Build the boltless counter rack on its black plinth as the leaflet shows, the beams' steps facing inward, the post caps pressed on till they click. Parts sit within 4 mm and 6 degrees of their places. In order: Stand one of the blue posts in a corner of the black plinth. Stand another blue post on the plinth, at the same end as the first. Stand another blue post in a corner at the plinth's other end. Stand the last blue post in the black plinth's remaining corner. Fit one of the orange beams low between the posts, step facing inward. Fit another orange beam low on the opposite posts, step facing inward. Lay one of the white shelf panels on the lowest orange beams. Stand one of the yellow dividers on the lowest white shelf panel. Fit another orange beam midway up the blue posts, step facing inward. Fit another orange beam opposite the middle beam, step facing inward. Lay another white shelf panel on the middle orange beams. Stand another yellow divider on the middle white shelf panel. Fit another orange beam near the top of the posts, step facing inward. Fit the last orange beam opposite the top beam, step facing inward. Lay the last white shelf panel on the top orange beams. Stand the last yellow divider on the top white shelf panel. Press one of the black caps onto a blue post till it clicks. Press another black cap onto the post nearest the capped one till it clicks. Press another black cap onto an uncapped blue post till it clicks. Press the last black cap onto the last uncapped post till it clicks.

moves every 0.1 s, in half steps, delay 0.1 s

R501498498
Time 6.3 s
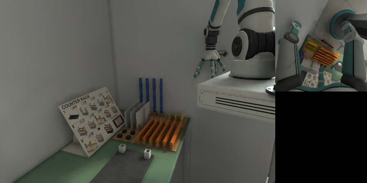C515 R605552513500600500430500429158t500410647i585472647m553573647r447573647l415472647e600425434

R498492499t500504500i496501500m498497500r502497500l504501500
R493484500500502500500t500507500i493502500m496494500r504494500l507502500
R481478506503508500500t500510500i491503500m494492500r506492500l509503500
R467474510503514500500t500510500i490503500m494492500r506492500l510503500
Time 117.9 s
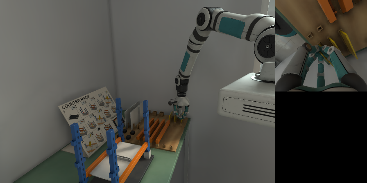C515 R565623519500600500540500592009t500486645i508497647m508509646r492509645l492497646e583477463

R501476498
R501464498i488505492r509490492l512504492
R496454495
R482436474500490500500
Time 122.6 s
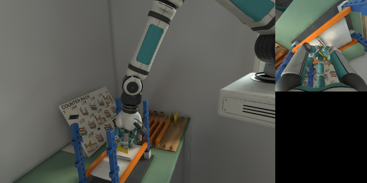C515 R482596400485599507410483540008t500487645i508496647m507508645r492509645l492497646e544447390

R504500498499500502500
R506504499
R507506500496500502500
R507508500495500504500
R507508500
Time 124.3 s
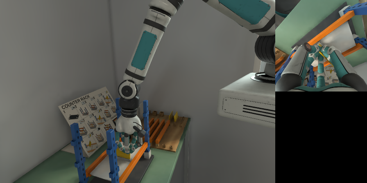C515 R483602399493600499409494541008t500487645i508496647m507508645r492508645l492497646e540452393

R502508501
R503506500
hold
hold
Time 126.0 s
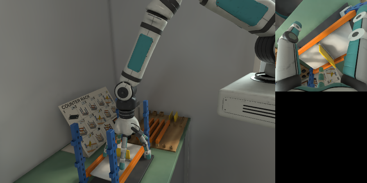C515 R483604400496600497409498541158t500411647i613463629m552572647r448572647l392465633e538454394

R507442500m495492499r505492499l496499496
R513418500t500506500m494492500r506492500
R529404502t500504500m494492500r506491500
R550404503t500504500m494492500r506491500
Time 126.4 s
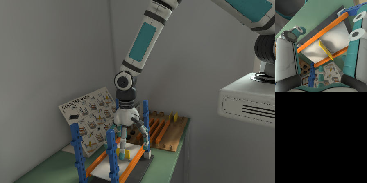C515 R484592400496600497409497541138t500426647i613463629m546563647r454564647l391464633e545446393

R573418503t500504500m494491500r507491500
R590436503500500497500t500505500m494491500r507491500
R601454509t500506500m494491500r507491500
R608472516501500498500t500507500m493491500r507490500
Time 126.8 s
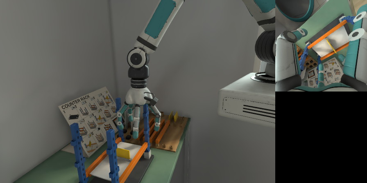C515 R501573400496600497409498541115t500432647i613463629m538552647r463552647l391465633e568429391

R603492536t500507500m493491500r507490500
R591508559501500498500t500508500m493491500r507490500
R572524577501500496500t500508500m493491500r507491500
R551536589t500508500m493490500r507491500
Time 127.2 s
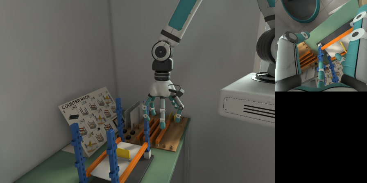C515 R520571408496600498409497541094t500440647i613463629m531543647r470542647l391465633e577425393

R535546597t500508500m493490500r507490500
R524552598t500510500m493490500r507490500
R514554598503500500500t500511500m493490500r507490500
R508556599504500498500t500511500m493490500r507490500
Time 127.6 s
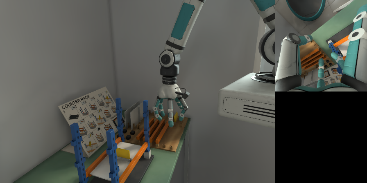C515 R529581428498600497409499541069t500450647i613463629m523532647r478531647l391465633e572429405

R502558600t500511500m493490500r507490500
R501558598t500511500m496495500r503495500
R502558597t500511499m496495499r503495499
R503556595503500500500t500511499m497496499
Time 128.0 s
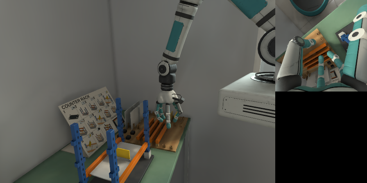C515 R530595452499600498409500540041t500466647i613463629m515521647r485520647l391465633e564443425

R503556592t500506499m499498499r501499499
R501556588i499500501m497496498r503496498l497499497
R502556584t500500501i500501500m500499500r501500500l496499496
R502556577503500500500t500504501i500500499
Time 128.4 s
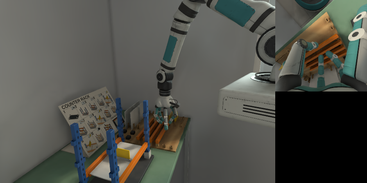C515 R530608473499600499408500540030t500474646i613463629m513517646r487517646l391465633e561457439

R502550557
R502540534t500502499i502499498m499499500r501499500
R502524514t500502499i502499498m500501500r500500501l498499498
Rt500501500m500501500
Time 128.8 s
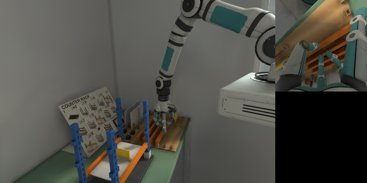C515 R530618483500600499408500540029t500477647i610464632m513518646r488518646l391465633e561466445

Ri503499497m500501500
Rl496499496
R502498501
Ri503499497
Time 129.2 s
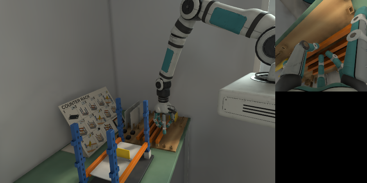C515 R530619484500600500409500540028t500478647i610464632m513518646r487518647l391465633e560467446

R502506501
R500526500500498500500
R498536499
R501528498
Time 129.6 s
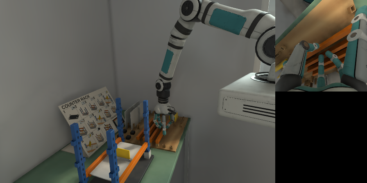C515 R530622484500600500408500540028t500478647i611464631m513518646r487518647l391465633e560469446

R506514499
Rr499502500
hold
Rm501502501r499503500
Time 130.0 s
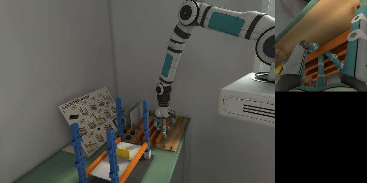C515 R531626484499600500408500540026t500478647i611464631m513516646r488516646l391465633e559472448

Rm501502502r498503501
Rt500503500m499500501r501500501
Rt500505500m498498501r502498501
Rt500505500m497497500
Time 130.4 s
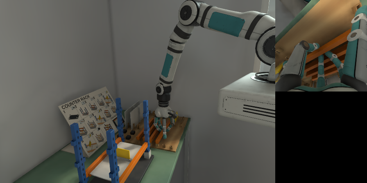C515 R530626484499600500408499540025t500478647i611464631m513516646r488516646l391465633e559472448

Rt500505500m497497500r503497501
Rt500505500m496496500r503497500
Rt500505500m497496500r503496500
Rt500500499m499500500r502497500
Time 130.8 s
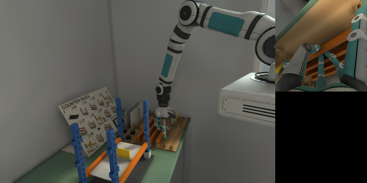C515 R530626484500600500408500540015t500485647i611464631m509513647r491513647l391465633e559472448

Rt500507496i501500499m497495497r503495497l497499497
Rt500514491i498501502m494490492r507490492l500500499
Rt500520487i495502504m491486489r510486489l503501502
Rt500519488i493502506m492487490r508487490l505501504
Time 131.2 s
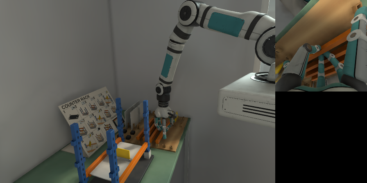C515 R530626484500600500408500540011t500486646i610464632m507511646r493511646l393465634e559472448

Ri493502505r507487491l504501503
Ri494502505m493487492l502501502
Ri494502504l501500501
R501498498i494502504r506487492
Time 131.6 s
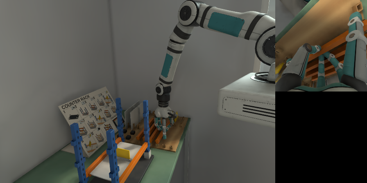C515 R530626484500600500408500540010t500487646i602467638m507511645r493511645l399468640e559472448

Ri497501502l501500500
Ri497501502m494487492
R501498498
hold
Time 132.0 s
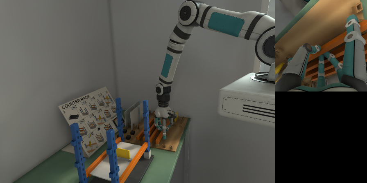C515 R530626484500600500408500540010t500487646i597468641m507511645r493511646l404469642e559472448

Rr506486491
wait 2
R501486498m495486491r505486491
R501472498
R501458498
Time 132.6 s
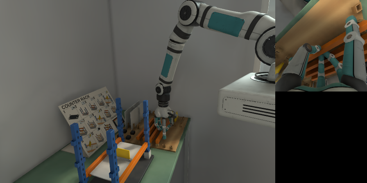C515 R530624484500600500408500540010t500486646i596469642m507511645r493511645l405469643e559470447

R502444497500496500500
R500418493500470500500
R498392486500442500500
R494382471500428500500
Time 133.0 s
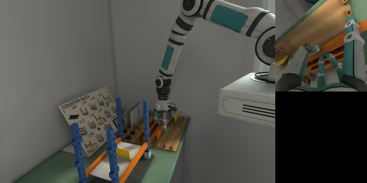C515 R530612483500600500405500530010t500486646i596469642m507511645r493510645l405469643e562461443

R491386456500426500500m496486492r504486492
R486392442500426500500
R482398434498426499500
R480404427498428499500
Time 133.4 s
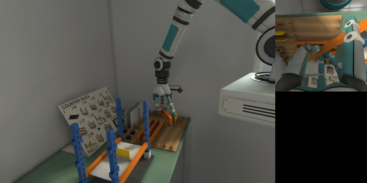C515 R528587474499600501403499475010t500486646i596469642m507510645r493510645l405469643e568442429

R479408422498428499500
R477412418500428500500
R472416414499428502500
R465422413497424500500t500519488m497486492r503485492
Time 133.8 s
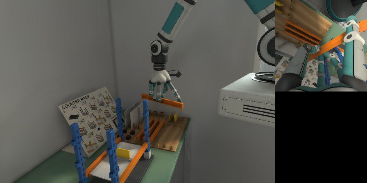C515 R522567457500600501431500427010t500486646i596469642m507510645r493510645l405469643e576430411

R457426415498422499500
R445436413498418499500
R434446415498416499500
R422460421497416500500
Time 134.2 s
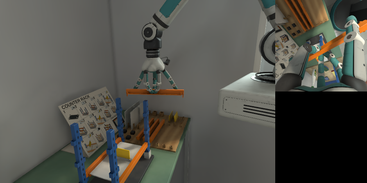C515 R510550435500600500493501400010t500486646i596469642m507510645r493510645l405469643e581424397

R410474427499416502500
R401492435499418502500
R397510444497424500500
R399530454497432500500
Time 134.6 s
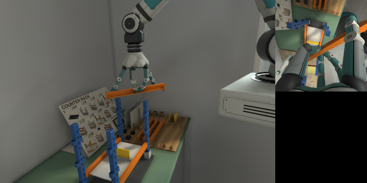C515 R492545421500600501548500412010t500486646i596469642m507510645r493510645l405469643e573427395

R407544460499438502500m498485493r502485492
R423560467500450503500
R439574474499460502500
R456582482499470502500
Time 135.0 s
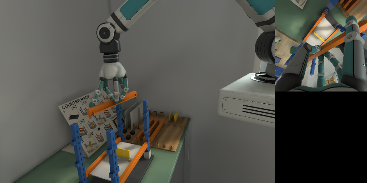C515 R471555411501600500583499444010t500486646i596469642m507510646r493510645l405469643e555437394

R470586490499480504500
R482584494499488504500
R492582497499494502500
R498574499
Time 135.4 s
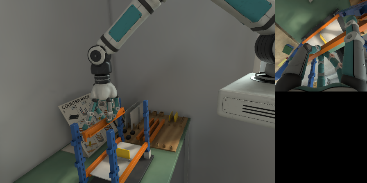C515 R463574408501600500591499460010t500486646i596469642m507510646r493510645l405469643e543449395

R502560501
R503532502
R504508501
hold
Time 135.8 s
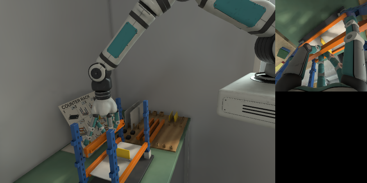C515 R462587408501600499592499460010t500486646i596469642m507510646r493510645l405469643e537456396

hold
hold
Rt500520487m499485492r501485492
R503496502
hold
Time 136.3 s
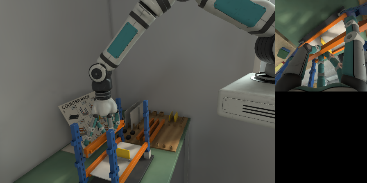C515 R462587408500600499592499460010t500486646i596469642m507510646r492510645l405469643e537456396

hold
hold
R502496501503500502500
R498496503506498505500
R495498504508498509500
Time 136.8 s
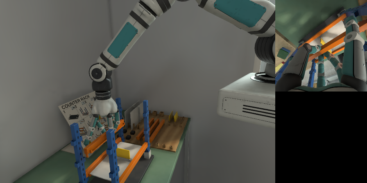C515 R462587408500600500592500460010t500486646i596469642m507510646r492510645l405469643e537456395

R492498504
R492496504
R494498505m500485492r500485493
R494498505
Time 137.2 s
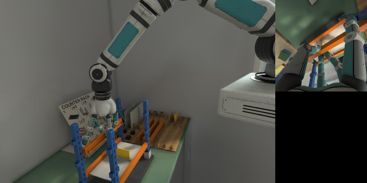C515 R460587410496600504592505461010t500486646i596469642m507510646r492510645l405469643e537456395

R492496504
R495498504
R498504503
R499508502
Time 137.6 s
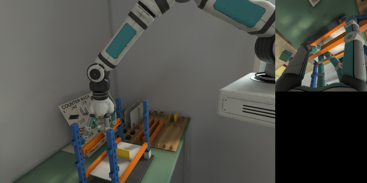C515 R458587410496600504592505461010t500486646i596469642m508510645r492510646l405469643e536457395

R502508501
R503508500
R503508500
R503508500
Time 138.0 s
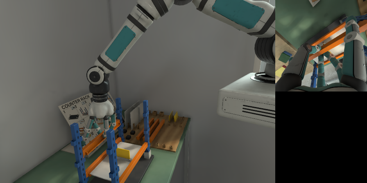C515 R457589411496600504592505461010t500486646i596469642m508510645r492510646l405469643e535459396

R503508500
R503506500
hold
R504498501m501485493r499485493
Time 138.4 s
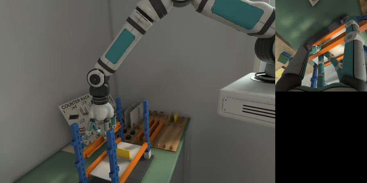C515 R457592411496600504592505461010t500486646i596469642m508510645r492510646l405469643e534460396

hold
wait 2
R503498500t500511494m499493497r501493497l498499499
R503496500t500501500m500499500r501500500l499500500
Rt500499500m501500500r499500500
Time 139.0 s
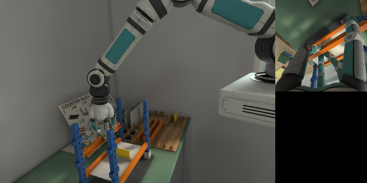C515 R457591411496600504592505461011t500486646i596469642m508510646r492510646l405469643e535460396

Rm501500500r499500500
Rt500500499m501500499r499500499
Rt500500499i501500499m501501499r498501499l498499499
Rt500496499i504499497m504505500r496505500l495498496
Rt500494499i510497493m506507500r494507500l490497493
Ri512496492m504505501r496505501l486496490
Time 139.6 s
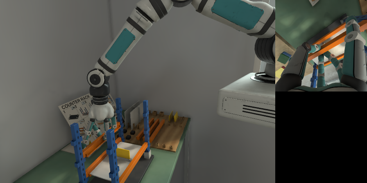C515 R457591411496600504592505461019t500482646i598468641m510514645r490514645l404469642e535460396

R503496500t500497500i511496491r498503501l487496490
R503488500t500500501i507498494
R503476500l495498495
R503466500l497499497
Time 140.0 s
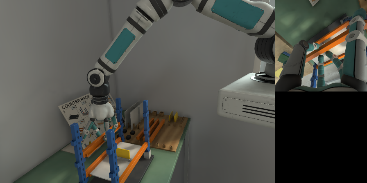C515 R457590411496600504592505461029t500478646i608465634m513518646r487518646l390465632e535459395

R504454501i504499496
R503426502l498499498
R505398506500504500500
R512384517500514500500
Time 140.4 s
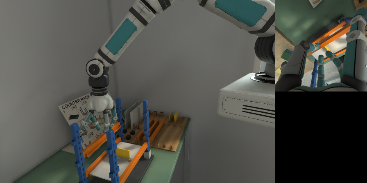C515 R457580411496600504592505461028t500478647i609465633m513518646r487518646l388464630e539453395

R520384530499524502500
R529400554497542500500
R538420576497558500500
R544452594496572502500
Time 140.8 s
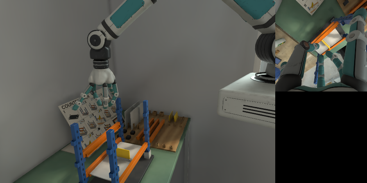C515 R462554420496600504579506439028t500478647i609465633m513518646r487518646l387463629e553440398

R551482601496582502500
R557506601496586499500
R558520596497586500500
R561532589497586500500
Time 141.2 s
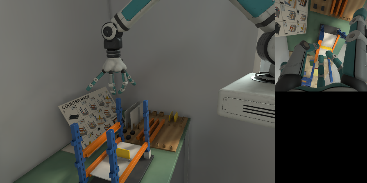C515 R472550439497600503535504406028t500478647i609465633m513518646r487518646l387463629e557438404

R564542581497586500500
R563552575499586502500
R564558568499588502500
R565566564497588500500
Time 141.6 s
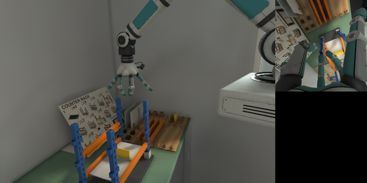C515 R487562460497600502462501408028t500478647i609465633m513518646r487518646l387463629e559441415

R567574561497586500500
R567578558498586499500
R569582552498586499500
R567586548500582500500
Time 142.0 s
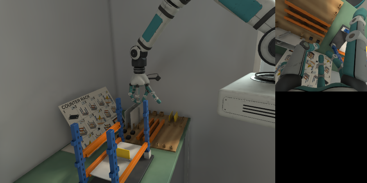C515 R501579473499600501412499452028t500478647i609465633m513518646r487518646l387463629e559447426

R563586545500580500500
R559586542500574500500
R552584537500566500500
R546584532500558500500
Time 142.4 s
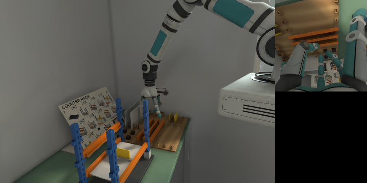C515 R513596482499600500400499503028t500478647i608465633m513518646r487518646l387463629e559455435

R538584526500548500500
R525574516500530500500
R514556508500514500500
R506530502
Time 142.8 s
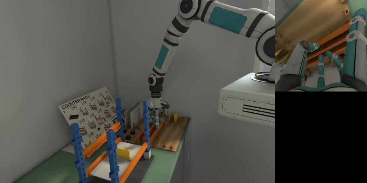C515 R521615488500600500407500538028t500478647i608465633m513518646r487518646l387463629e558467444

hold
R501496498503500500500
hold
R500498500500500500500
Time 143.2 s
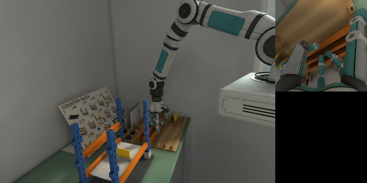C515 R521619488500600500408500540028t500478647i608465633m513518646r487518646l387463629e557470445

hold
R503498500
R503502500
R501520498
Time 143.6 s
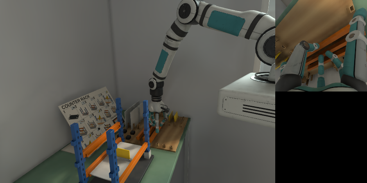C515 R521619488500600500408500540028t500478647i608465633m513518646r487518646l387463629e557470445

R501538498499500502500
R504534498
R507518498
R504506498
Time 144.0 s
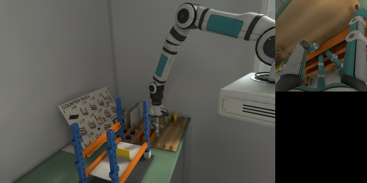C515 R522625488500600500408500540026t500478647i608465633m513517646r487516646l387463629e556476447

hold
Rm500502501
Rr500503502
Rt500502500i504498496m500501501r500501501
Rt500505500m497498501r503498501
Rt500506500r503497501
